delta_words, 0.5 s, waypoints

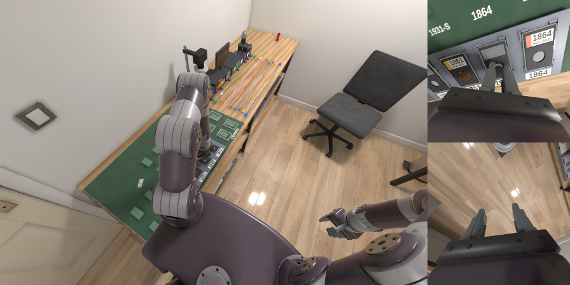R 484 773 93, 0 100 1, -52 -1 86, 57. L -52 803 438, 0 100 0, 85 0 53, 18. Base. Head 31 56. Camera 1653, 0 83 56, 100 0 0

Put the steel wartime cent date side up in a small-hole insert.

R left 1 up 1 ccw 1 L down 8 near 1 cw 2 close 2 B499500500 E498500
